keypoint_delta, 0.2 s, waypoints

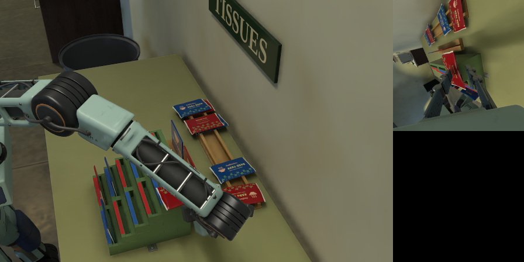R -19 807 767, -25 64 73, 20 77 -60, 42. Base. Camera 971, 0 61 79, 100 1 0

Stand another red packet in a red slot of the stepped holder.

R498507504499486505498490511 B500500500
